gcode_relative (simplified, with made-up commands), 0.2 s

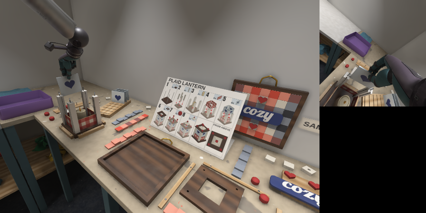R 467 205 273, 0 18 -98, -11 98 18, 0, tips 15 40 124, 24 53 125, 7 53 125, -10 43 56, -22 41 51. Base. Camera 239 -646 466, 67 62 -41, 69 -72 4

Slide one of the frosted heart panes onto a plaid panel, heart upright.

G91 G1 X3.8 Y0.1 Z-1.2 A-0.3 B1.3 C0.0 S0.0
